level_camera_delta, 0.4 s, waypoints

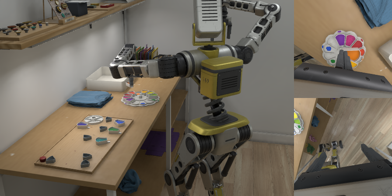R 424 434 2085, 0 100 0, 88 0 47, 110. L -110 685 2029, 0 100 -1, -31 1 95, 0. Base. Camera 1588, -1 36 93, 100 2 0

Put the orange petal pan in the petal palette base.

R500500500500500500500 L539530583501512500499 B500500500
